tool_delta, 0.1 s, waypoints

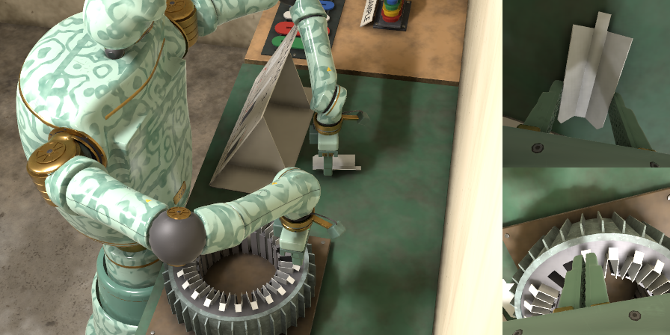R 14 1310 994, 0 100 0, -24 0 -97, 2. L 102 1435 1383, 0 100 -1, -7 -1 -100, 51. Base. Camera 1448, -5 72 69, 100 6 0

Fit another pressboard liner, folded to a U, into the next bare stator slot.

R500500500500502500504 L501500497500501501492 B500500500
